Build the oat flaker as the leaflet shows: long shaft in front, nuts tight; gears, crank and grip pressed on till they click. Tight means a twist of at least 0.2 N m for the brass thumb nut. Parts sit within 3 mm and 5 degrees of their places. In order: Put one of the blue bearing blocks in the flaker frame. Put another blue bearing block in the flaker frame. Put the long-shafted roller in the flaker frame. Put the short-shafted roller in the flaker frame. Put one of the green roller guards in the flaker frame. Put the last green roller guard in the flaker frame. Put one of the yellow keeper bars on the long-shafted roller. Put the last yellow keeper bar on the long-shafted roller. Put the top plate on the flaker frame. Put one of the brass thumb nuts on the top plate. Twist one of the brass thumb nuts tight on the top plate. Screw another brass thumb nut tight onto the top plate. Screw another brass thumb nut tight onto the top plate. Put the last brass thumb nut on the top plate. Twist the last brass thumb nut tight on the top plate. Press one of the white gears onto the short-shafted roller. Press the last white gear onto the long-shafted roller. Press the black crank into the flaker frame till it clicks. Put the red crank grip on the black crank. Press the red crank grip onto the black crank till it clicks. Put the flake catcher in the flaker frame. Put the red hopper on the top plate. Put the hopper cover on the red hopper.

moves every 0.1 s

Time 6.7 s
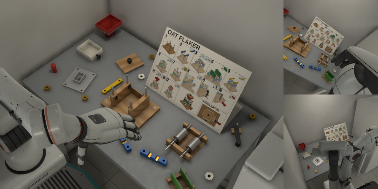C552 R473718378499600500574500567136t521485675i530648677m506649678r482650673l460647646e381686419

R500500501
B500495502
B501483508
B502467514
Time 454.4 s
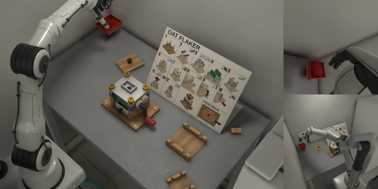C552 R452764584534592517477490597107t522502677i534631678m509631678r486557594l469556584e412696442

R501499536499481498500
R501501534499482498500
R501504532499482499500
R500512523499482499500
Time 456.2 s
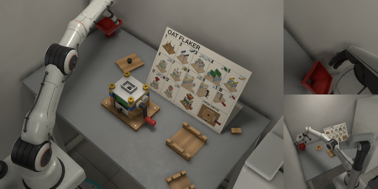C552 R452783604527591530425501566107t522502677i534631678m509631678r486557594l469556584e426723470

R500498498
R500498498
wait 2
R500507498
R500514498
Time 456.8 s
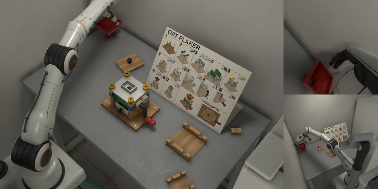C552 R452784604527591530425501566107t522502677i534631678m509631678r486557594l469556584e426722469

R500517498
R500516499
R500514498
R500511499
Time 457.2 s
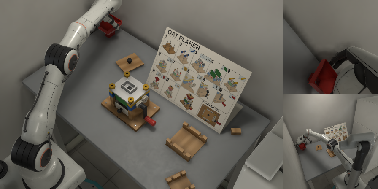C552 R452791604527592530425501566107t522502677i534631678m509631678r486557594l469556584e426723469

R500505498
hold
hold
R500499499t500503500i500498500m500497500
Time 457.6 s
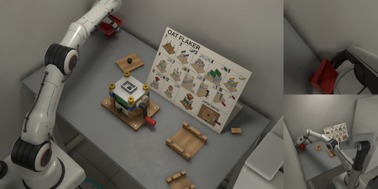C552 R452793604527591530425501566107t522502677i534631678m509631678r486557594l469556584e426722469

Rt500505500i500495500m500495500
Rt500505500
Rt499505500i500495500m500495500
Rt499505500i500495500m500495500
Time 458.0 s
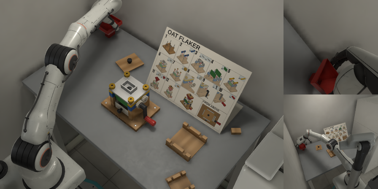C552 R452793604527591530425501566095t521508677i534625678m509625678r486557594l469556584e426723470

Rt500505500i500495500m500495500
Rt500504500i500495500m500495500
Rt500504500i500495500m500495500
Rt500499500i501500500m500499500
Rt500507500i500498500m500498499r500500499l501500499
Rt501515500i499495500m500495499r500500496l501501496
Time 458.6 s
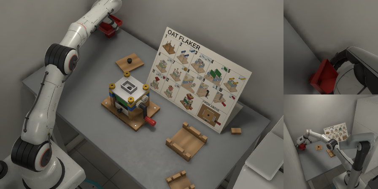C552 R452793604527591530425501566088t521511677i534620678m509620678r486557594l470556584e426723470

Rt501521499i499491500m500491499
Rt501519499m500491499r500500496l501501496
Rt501519499i499489500m500489499r500500496l501501497
Rr500500496l500501497
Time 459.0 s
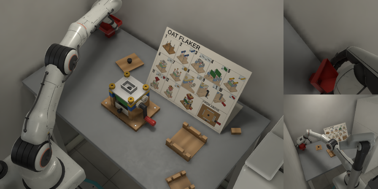C552 R452793604527591530425501566085t521514677i534620678m509620678r486557589l470557580e426723470

Rr500501496l500500497
Rr500501496l500501497
hold
Rr499501496l500501497
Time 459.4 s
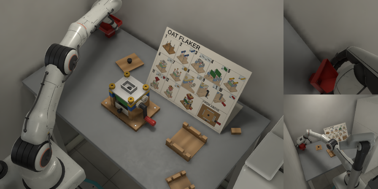C552 R452793604527591530425501566085t521513677i533619678m509619678r486558584l470558576e426723470

R500497498
R500488498r499501497l500501497
R500476496500501500500
R503467486500506500500r500502499
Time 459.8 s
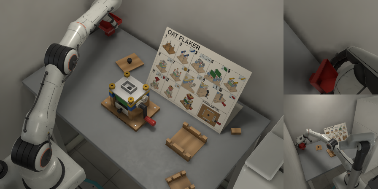C552 R452790604527591530425500566085t522513677i533619678m509619678r486559580l469559573e425722469

R505463474500512500500
R507460467500515500500
R507460465500516500500
R508461464500517500500
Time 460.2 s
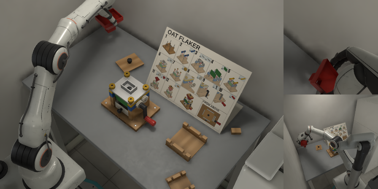C552 R455775593532591525438500579085t522513677i533619678m509619678r486560580l469560572e420706455

R508460463499517500500
R507460464499517499500
R508462464499517499500
R509466461499518500500
